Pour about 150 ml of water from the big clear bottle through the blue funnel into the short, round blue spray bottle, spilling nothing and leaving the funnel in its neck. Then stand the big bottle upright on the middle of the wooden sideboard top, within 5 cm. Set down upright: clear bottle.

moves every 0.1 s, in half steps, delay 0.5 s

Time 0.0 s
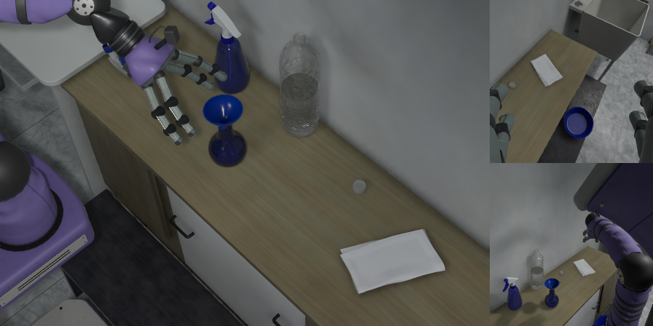C554 R467768473567565464467482407126t518426647i518574647m482574647r482426647e342726491

hold
R500502500
R505512505499496504500
R514528512498490511500e522494498
R523546516497482517500e536492500
R526562524496476523500e548490494
R530578532498470527500e559488488
R530588535501464528500e568486481
R529596540503458530500e574488471
R524598547507452527500e579492462
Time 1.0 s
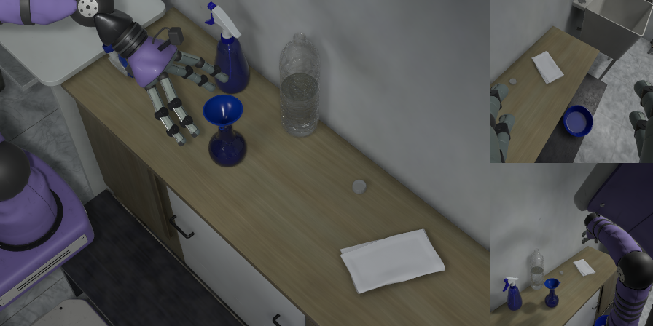C554 R469771474566567466472480406126t518426647i518574647m482574647r482426647e345726491

R521594551512450524500e579496452
R515584554517448519500
R511568555522448512500e572506431
R507552556525450506500e564510422
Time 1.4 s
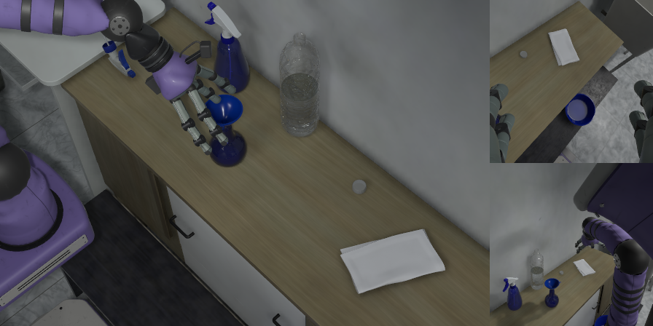C554 R475788481557579478497475403126t518426647i518574647m482574647r482426647e357723488

R507530552526452500500e553514416
R506510550527456491500
R509492541528462485500
R508480533528468483500e522524415
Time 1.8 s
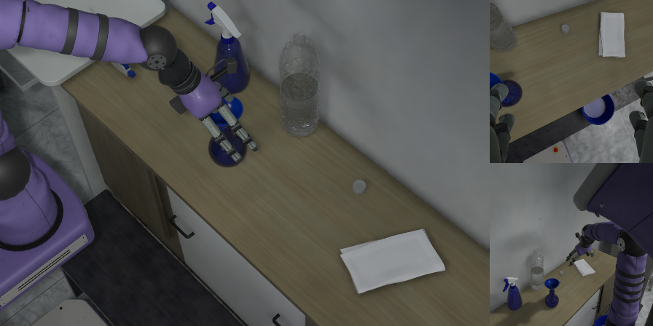C554 R479811495543590508542488410126t518426647i518574647m482574647r482426647e379722474

R508470523525474482500e513524423
R507466517521480480500e505522434
R506468511517486481500e501520445
R505474505514490486500e501518457
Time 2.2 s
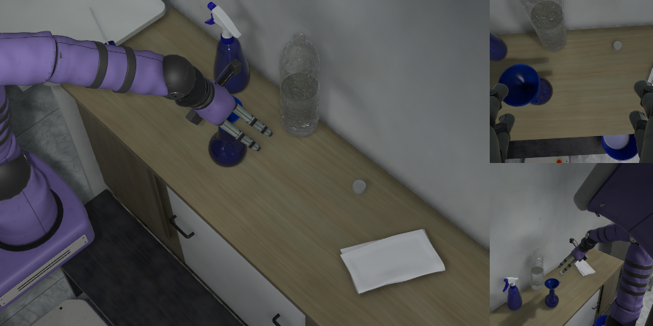C554 R480816506537586536568502426126t518426647i518574647m482574647r482426647e386725461

R503482504509492490500
R500490502503496495500
hold
hold
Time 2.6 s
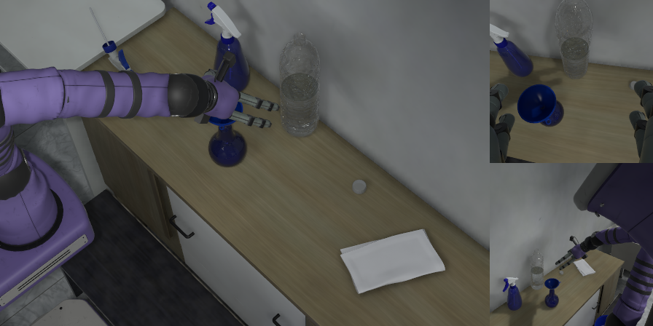C554 R482810512539572558581503442126t518426647i518574647m482574647r482426647e389730445

R500500500
hold
R503504504502500500500
R510512512504502497500
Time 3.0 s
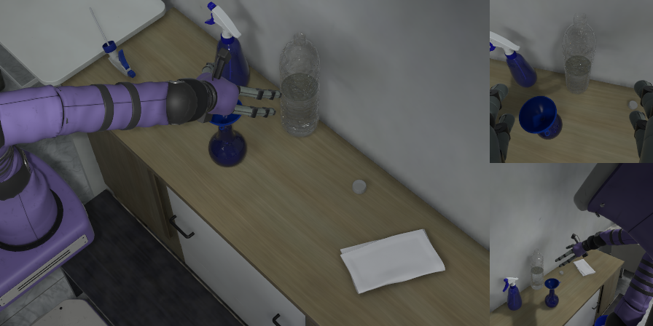C554 R483806513541565565585500447126t518426647i518574647m482574647r482426647e389732438

R521522527507506495500
R532536543511508492500
R541546552512508490500
R546554555514510489500
R541560554513510492500
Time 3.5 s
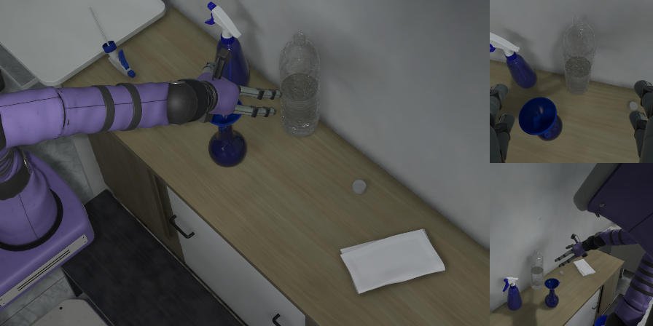C554 R483806514541564565585500447126t518426647i518574647m482574647r482426647e390733438

R532564543507506495500
R521556529
R513540516502502498500
R506524509
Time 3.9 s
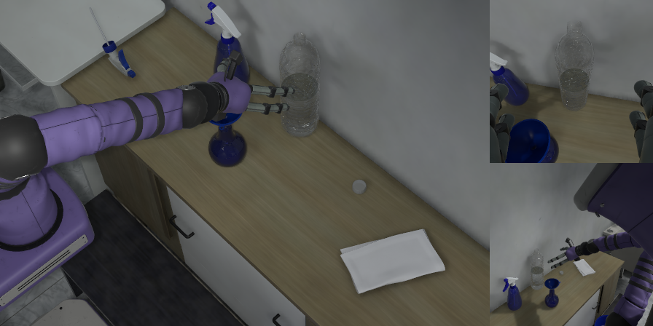C554 R491815524548556568582500442126t518426647i518574647m482574647r482426647e403740433

R501510504
hold
hold
R507508507502500498500t500501500i500499500m500499500r500501500
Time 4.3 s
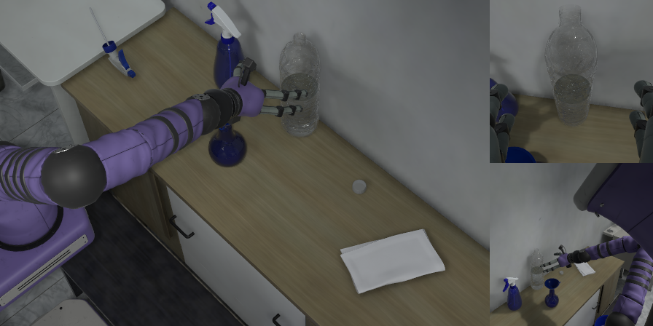C554 R498828532553550569579500439126t518426647i518574647m482574647r482426647e424757429

R513520518504500497500t500504501i500494502m500494502r500506502
R523532529507500495500t500502500i500498500m500498500r500502500
R528540536509500492500t500501501i500498501m500498501r500502501
R533546541507500495500t500506501i500491502m500491502r500509502
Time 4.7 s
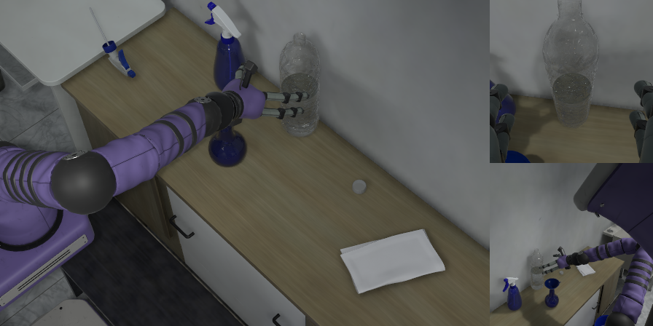C554 R498829533553550568579500439126t518426647i518574647m482574647r482426647e425759429

R534548543506500497500t500504499i500497499m500497499r500503499
R529544540
R524538533t500501499i500501498m500501498r500499498
R519530527t500503500i500498499m500498499r500502499
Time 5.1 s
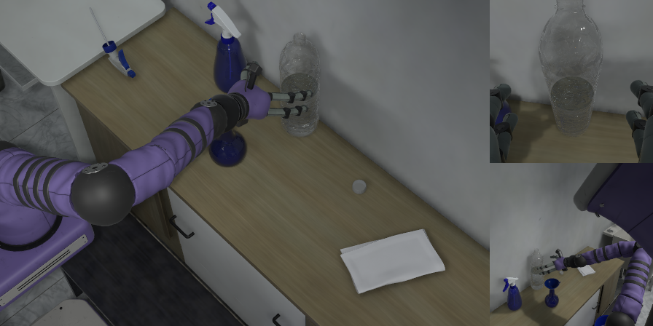C554 R503836539555545571579500439126t518429647i518570647m482570647r482430647e434772428

R516524522t500504500i500496500m500496500r500504500
R513518516t500504500i500496500m500496500r500504500
R510514512t500503500i500496500m500496500r500504500
R505508507t500503500i500496500m500496500r500504500
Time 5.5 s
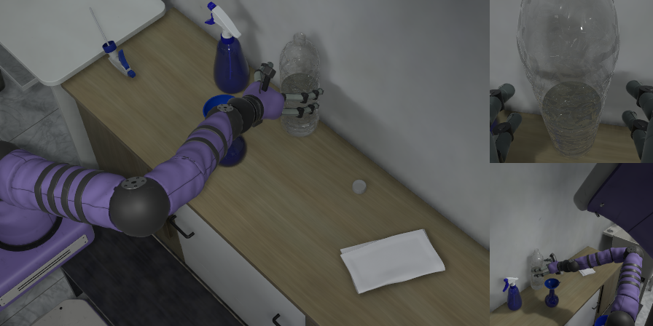C554 R509844546555542572579500439117t518433647i518566647m482566647r482434647e442782432

Ri500497500
Ri500499500m500499500r500501500
Rt500503501i500493501m500493501r500507501
Rt500501500i500498500m500498500r500502500
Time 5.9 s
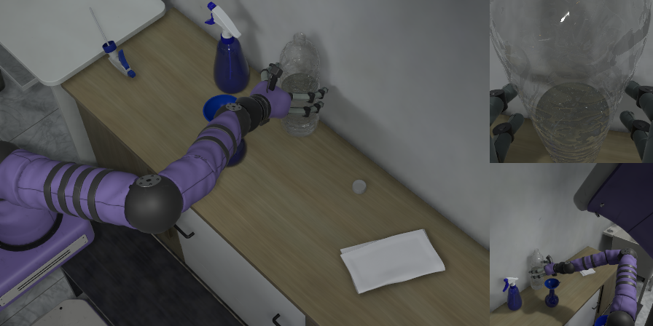C554 R513850551555542572579500439107t518438647i518562647m482562647r482438647e448789437

Rt500505500i500494500m500494500r500506500
Rt500510499i500490499m500490499r500510499
Rt500510500i500489500m500489500r500511500
Rt500508500i500496500m500496500r500504500
Rt500501500i500498500
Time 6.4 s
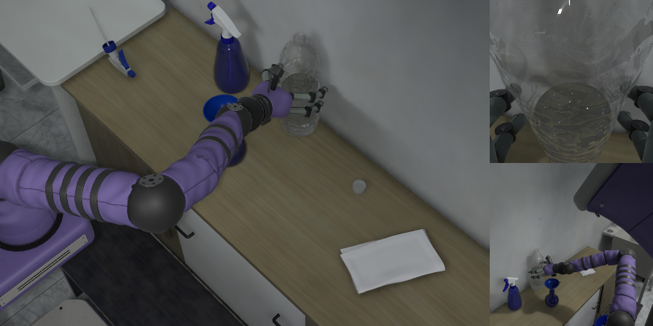C554 R513850552555542572579500439102t518441647i518558647m482558647r482442647e448789437

Rt500501500i500489500m500489500r500511500
Rt500507500i500479499m500479499r500521499
Rt500512500i500475498m500474498r500525498
R498498500m500476498r500525498
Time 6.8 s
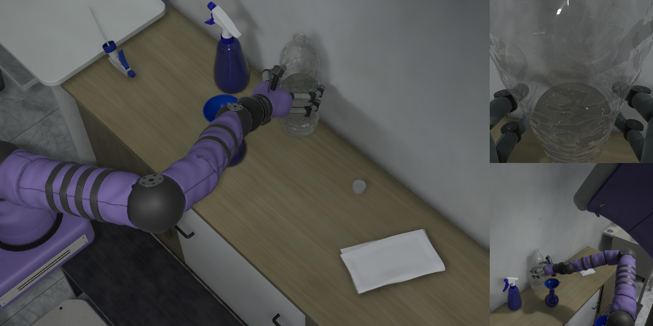C554 R513850552555542572579500439083t518450647i518550647m482550647r482450647e448789437

R495486497
R493472493
R490454489m500478498
R490448488i500479498
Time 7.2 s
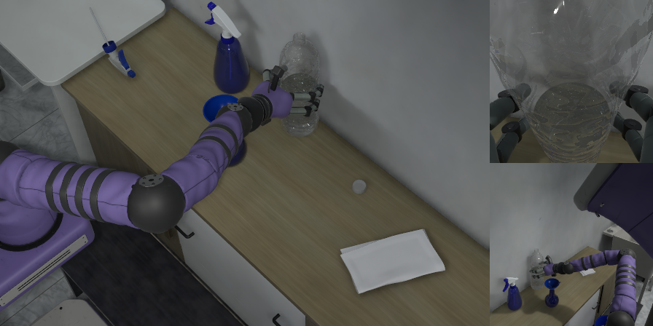C554 R513850552555542572579500439080t518451647i518547647m482548647r482451647e448789437

R490452488
R492464491
hold
R498492498
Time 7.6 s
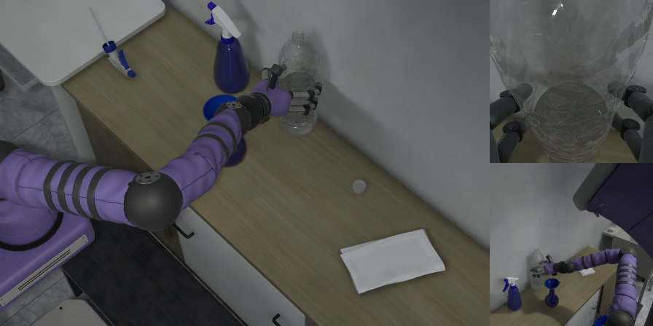C554 R512847551555543572579500439078t518452647i518546647m482547647r482452647e447787437

hold
hold
hold
hold
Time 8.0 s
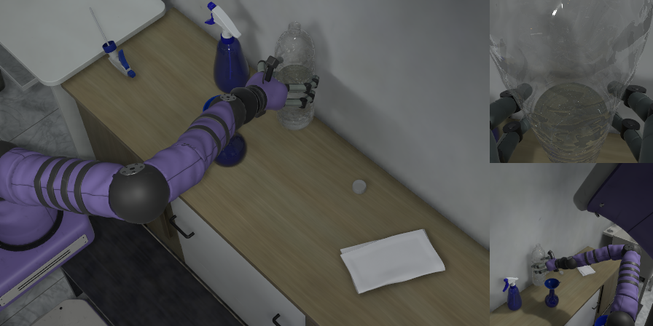C554 R510839548555542572579500439078t518452647i518546647m482547647r482452647e443778435

R498494498
hold
hold
hold
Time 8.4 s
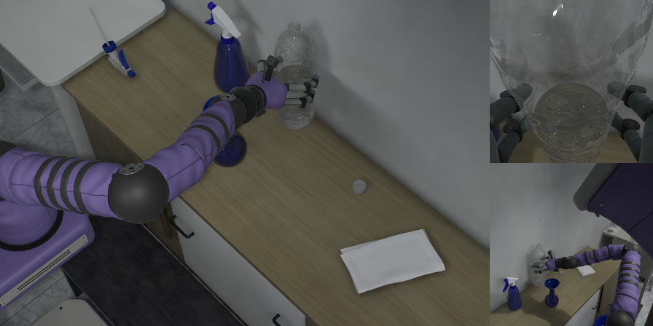C554 R510839549555542572579500439078t518452647i518546647m482547647r482452647e442778435

R499494496
R501494492
R501494484
R502494475
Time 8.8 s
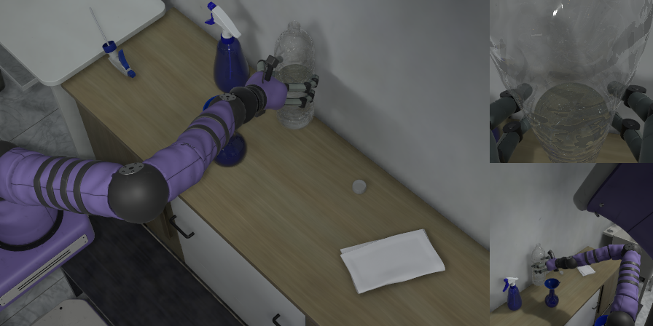C554 R510839548555542572579500439078t518452647i518546647m482547647r482452647e442778435

R504492465
R507492456
R507492446500502498500
R508492440
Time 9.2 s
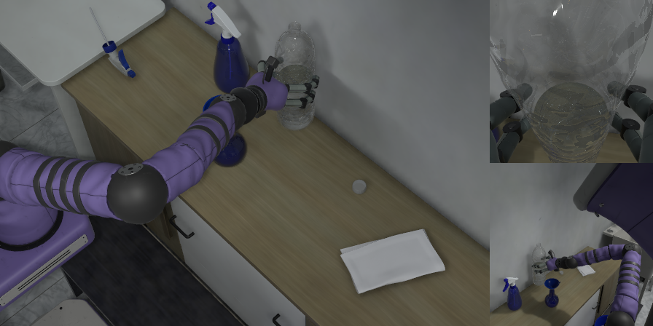C554 R511839547555542572579500439078t518452647i518546647m482547647r482452647e442778434

R506492436497502494500
R506492436495502493500
R502492439492502491500
R500492441490502488500
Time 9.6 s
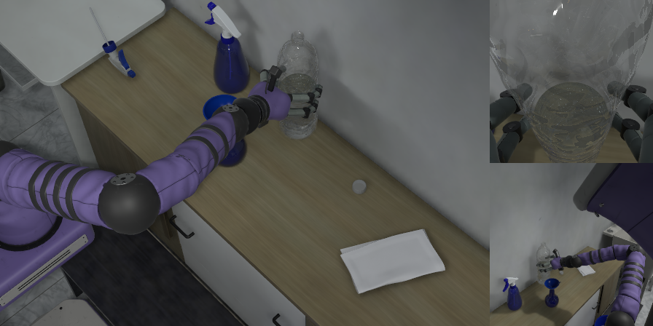C554 R512838538556542571579500438078t518452647i518546647m482547647r482452647e438778428

R495494448489502486500
R492494455487502484500
R490494465485502480500
R486496474482502479500
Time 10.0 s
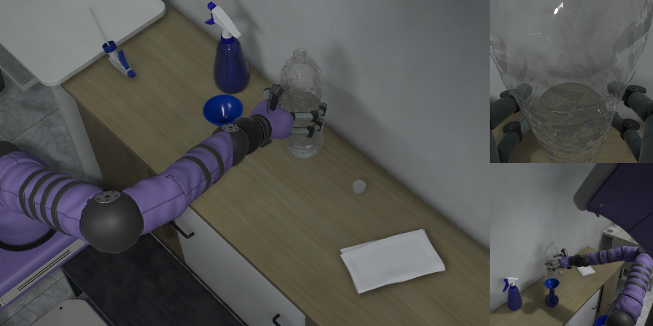C554 R514837526558542569578495437078t518452647i518546647m482547647r482452647e433777421

R483498483480502477500
R482498487480502475500
R480496489480502475500e494494499
R480498491478502475500
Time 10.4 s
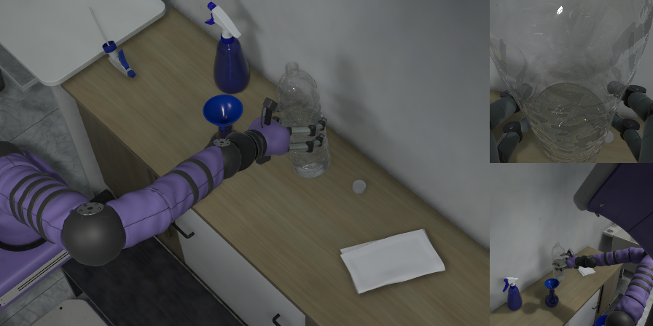C554 R513837515564541565576480437078t518452647i518546647m482547647r482452647e427776415

R480498491477502473500
R481498493479500473500
R482498491480500475500
R482500491478502475500
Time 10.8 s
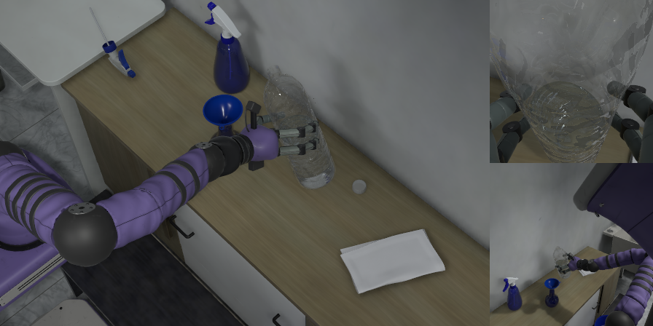C554 R510837511572538558569459441078t518452647i518545647m482546647r482451647e424774414

R485500492477502473500t500512500i500481498m500481498r500526498
R486502490477502473500
R488502490478500475500
R488502492478500475500
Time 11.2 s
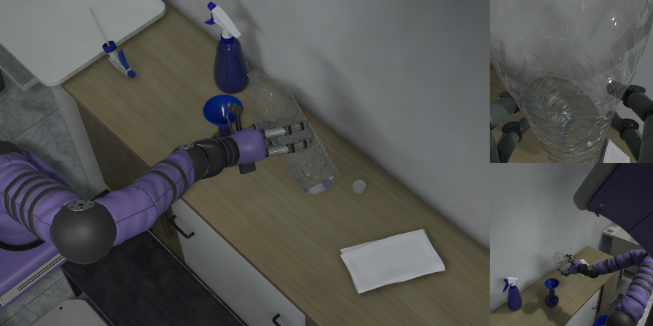C554 R506838509579533551559438449078t518451647i518545647m482546647r482451647e423772414

R490502491480502475500
R491504493482502479500e515516506
R493502495483500481500
R495502495485500482500
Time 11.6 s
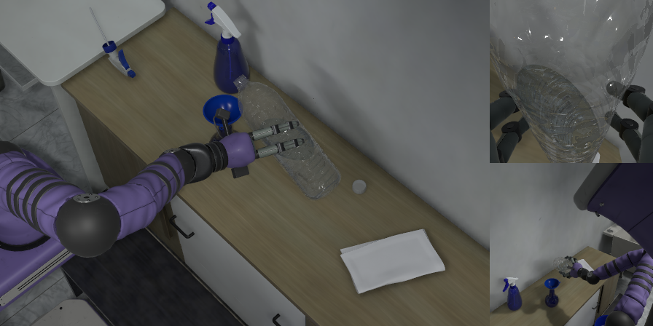C554 R503838507585526546546421460078t518451647i518545647m482546647r482450647e425771417

R495500495485500484500
R497500496487500486500
R497498496492502487500
R497498496492500491500
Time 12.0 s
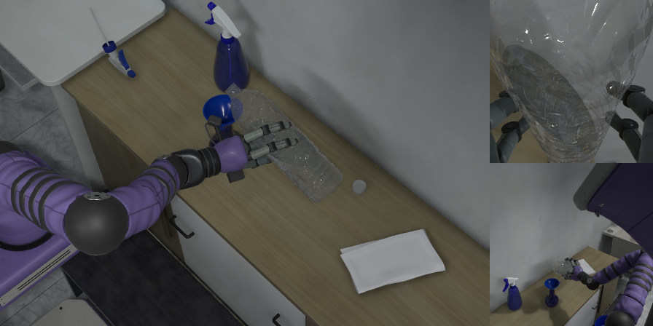C554 R501840505589518542532410471078t519451647i518545647m482546647r482450647e428773418

hold
R498496498497500496500
R498498500497500496500
hold
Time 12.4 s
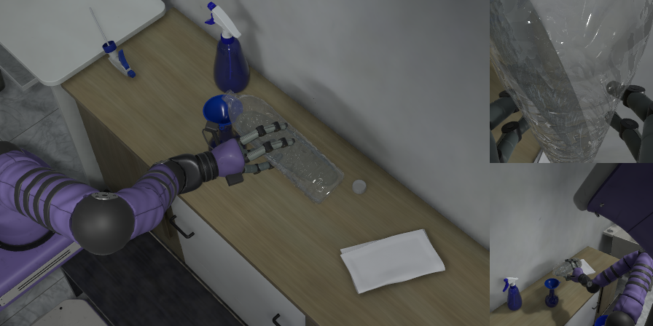C554 R501840504591513541523405479078t519451647i518545647m482545647r482450647e430775420

hold
hold
R500492500497502496500
R500492500495502495500
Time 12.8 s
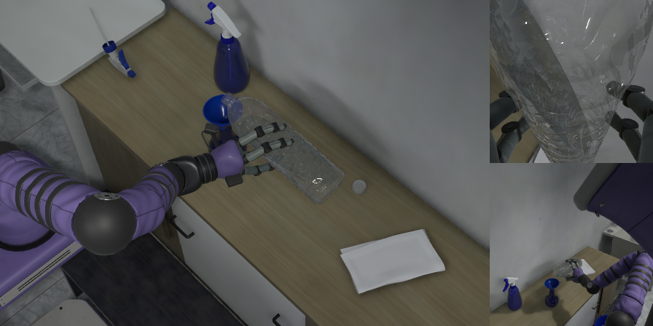C554 R501841504591512540521404482078t519451647i518545647m482545647r482450647e431776420

R500492500495502495500
hold
R498494498497500494500
R498492498495500493500
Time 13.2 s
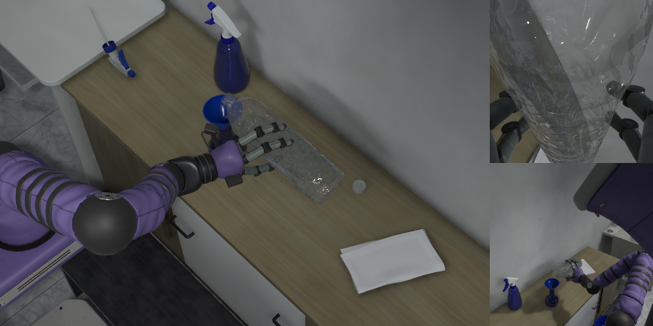C554 R501841504591512540521404482078t519451647i518545647m482545647r482450647e431776420

R500492500495500493500
R500490500493500493500
R500490500493500493500
R498490500492500491500
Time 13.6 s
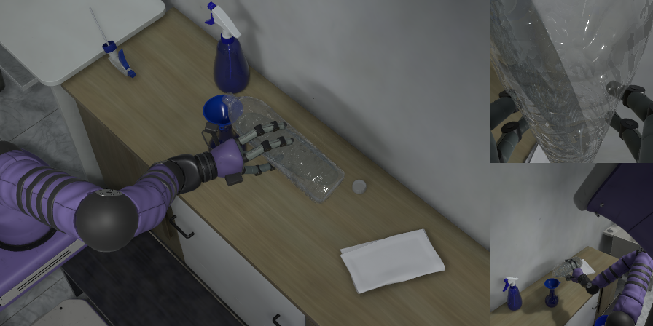C554 R501840504592511539519403483078t519451647i518545647m482545647r482450647e431775421

R498490500492500491500
R498488498492500491500
R498488498492500491500t500517499i500475496m500474496r500530496
R500490500492500491500
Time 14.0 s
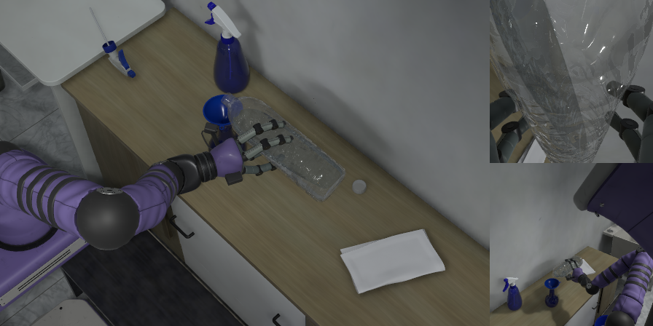C554 R501839504592509538515402487078t519451647i518545647m482545647r482450647e432774422

R500490500494500491500
R500490500495500493500
R498490500495500495500
R498490500495500495500
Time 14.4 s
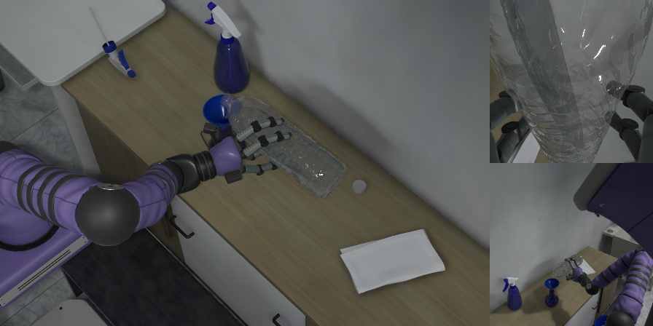C554 R501837504592506538510401491078t519451647i518545647m482545647r482450647e432774423

hold
R500494498497500496500
R500492498
hold
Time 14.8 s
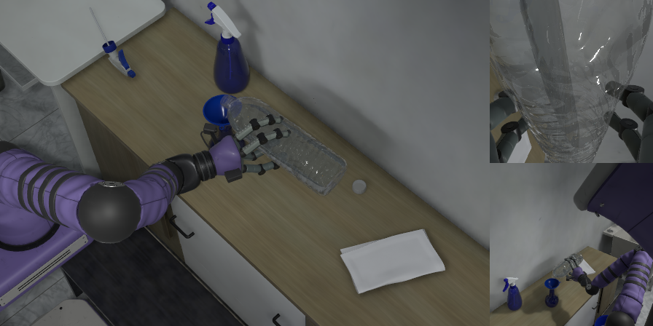C554 R501836504592503538506400495077t519450647i518544647m482544647r482450647e432773424

hold
hold
hold
hold
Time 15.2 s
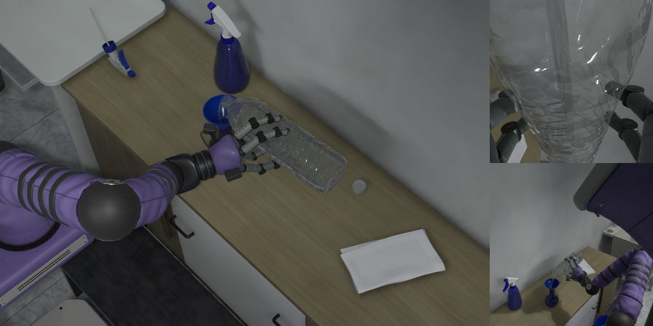C554 R501835504592502538503400497077t519450647i518543647m482544647r482450647e432773424

hold
hold
hold
hold
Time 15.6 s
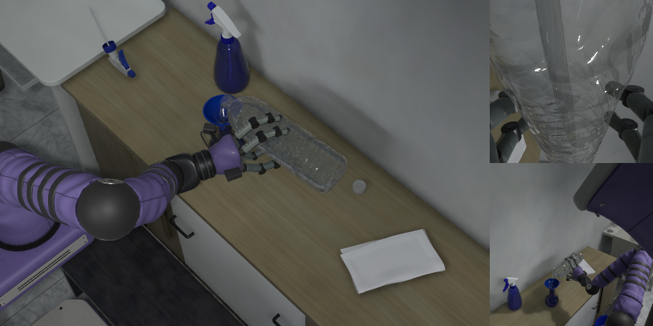C554 R501835504592502538503400497077t519450647i518543647m482544647r482450647e432772424

hold
hold
hold
hold
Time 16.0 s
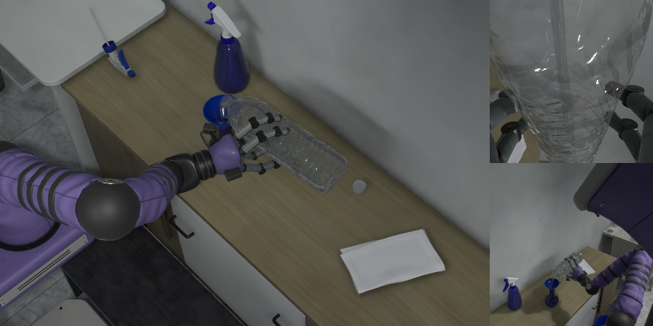C554 R501835504592502538503400497077t519450647i518543647m482544647r482450647e432772424

hold
hold
hold
hold
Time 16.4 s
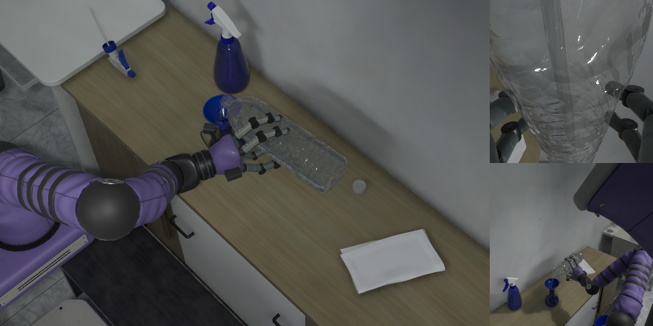C554 R501835504592502538503400497077t519450647i518543647m482544647r482450647e432772424

hold
hold
hold
hold
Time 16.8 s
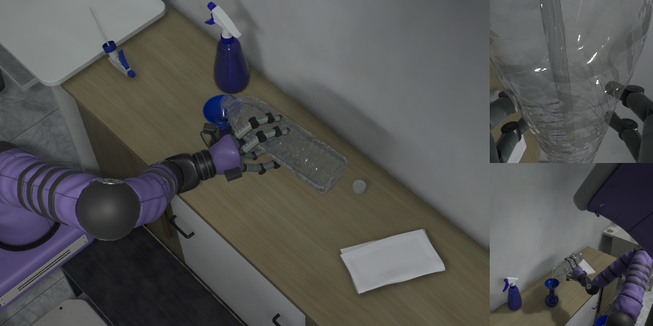C554 R501835504592502538503400497077t519450647i518543647m482544647r482450647e432772424

hold
R500494500497500496500
hold
R498494500
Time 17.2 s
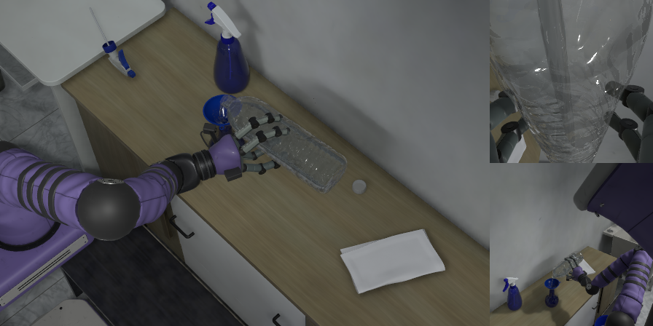C554 R501835504592502538503400497077t519450647i518543647m482544647r482450647e432772424

hold
hold
hold
hold
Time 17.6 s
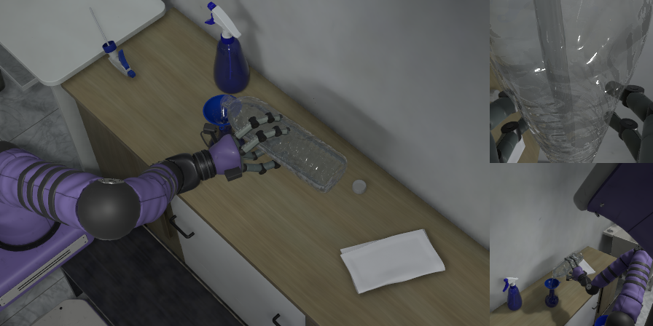C554 R501835504592501538502400498077t519450647i518543647m482544647r482450647e432772425

hold
hold
hold
hold
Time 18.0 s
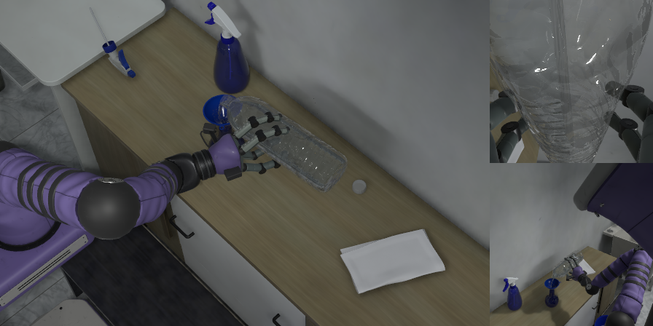C554 R501834504592501538502400498077t519450647i518543647m482544647r482450647e432772425

hold
hold
hold
hold
